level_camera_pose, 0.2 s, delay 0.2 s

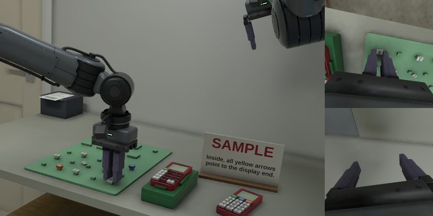R 308 42 1063, 39 91 15, -90 34 28, 94. L -87 378 836, 0 100 -1, -91 0 41, 15. Base. Camera 406, 2 24 97, 100 -8 0
R577511516539591515410534528094 L478595459500600499409500541015 B500500500

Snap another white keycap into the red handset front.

L478593459500600500408500540008
